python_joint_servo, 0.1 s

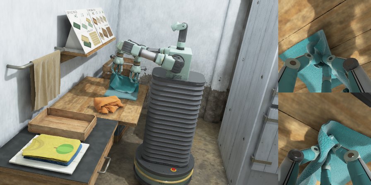R joints 84 21 -87 125 -135 116 155, 367 -42 895, 4 0 -100, 0 100 0, 2, tips 0 -9 148, 8 5 148, -6 7 146. L joints 103 4 -105 82 -109 92 -40, 532 -48 947, 13 0 -99, 0 -100 0, 7, tips 0 3 146, 7 -12 146, -15 -4 143. Torso joints 330. Base. Camera 106 2066 1593, 9 -93 -35, -98 -14 11
right.servo_j([1.461, 0.361, -1.522, 2.179, -2.364, 2.024, 2.706])
right.gripper.move(0.002)
right.move_thumb(0.000, -0.009, 0.148)
right.move_index(0.008, 0.005, 0.148)
right.move_middle(-0.006, 0.007, 0.146)
left.servo_j([1.805, 0.061, -1.828, 1.430, -1.907, 1.598, -0.704])
left.gripper.move(0.007)
left.move_thumb(0.000, 0.003, 0.146)
left.move_index(0.007, -0.012, 0.146)
left.move_middle(-0.015, -0.004, 0.143)
torso.move(0.330)
base.move(0.000, 0.000, 0.000)

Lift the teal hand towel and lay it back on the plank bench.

right.servo_j([1.423, 0.423, -1.548, 2.199, -2.388, 1.991, 2.683])
right.gripper.move(0.036)
right.move_thumb(0.000, 0.020, 0.128)
right.move_index(-0.027, -0.016, 0.116)
right.move_middle(0.024, -0.014, 0.118)
left.servo_j([1.758, -0.005, -1.837, 1.357, -1.916, 1.578, -0.698])
left.gripper.move(0.022)
left.move_thumb(0.000, -0.022, 0.128)
left.move_index(-0.019, 0.011, 0.121)
left.move_middle(0.012, 0.007, 0.125)
